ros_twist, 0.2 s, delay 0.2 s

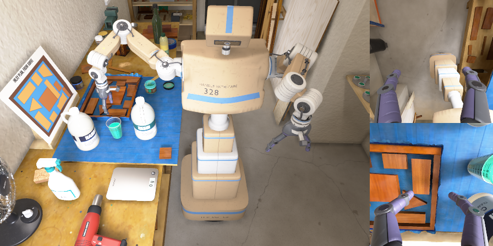R 25 -620 103, 0 0 -100, 100 -3 0, 74, tips 0 -46 146, 0 45 147. L 470 199 284, 0 0 -100, 0 -100 0, 126, tips 0 75 146, 0 -74 147. Base. Camera 1073 -162 1056, -69 -3 -72, -1 100 -3

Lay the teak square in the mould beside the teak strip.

right_twist: {linear: {x: 0.097, y: -0.005, z: 0.042}, angular: {x: 0.00, y: 0.00, z: 0.00}}
right_gripper: {position: 0.074}
right_thumb: {thumb_x: 0.000, thumb_y: 0.000, thumb_z: 0.000}
right_index: {index_x: 0.000, index_y: 0.000, index_z: 0.000}
left_twist: {linear: {x: 0.003, y: 0.001, z: -0.002}, angular: {x: 0.00, y: 0.00, z: 0.00}}
left_gripper: {position: 0.126}
left_thumb: {thumb_x: 0.000, thumb_y: 0.000, thumb_z: 0.000}
left_index: {index_x: 0.000, index_y: 0.000, index_z: 0.000}
cmd_vel: {linear: {x: 0.000, y: 0.000}, angular: {z: 0.00}}
